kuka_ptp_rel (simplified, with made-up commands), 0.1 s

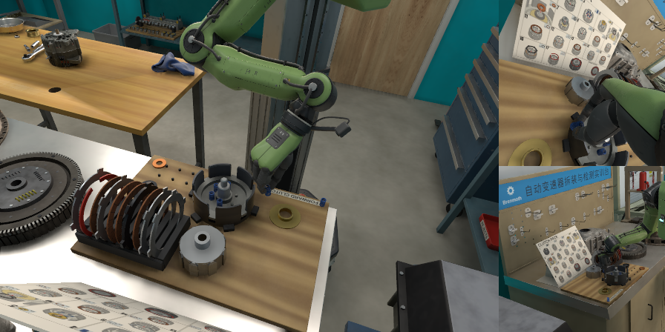R joints -27 41 127 -107 104, 259 -400 132, -4 -1 -100, 4 -100 1, 1, tips 15 36 124, 16 59 125, 7 45 64, -10 43 56. Torso joints 836. Base. Camera 607 -744 617, -58 48 -66, 59 81 7

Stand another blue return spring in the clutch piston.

PTP_REL {A1 -1.71, A2 1.44, A3 0.16, A4 0.71, A5 -2.10}
GRIP(0.4)
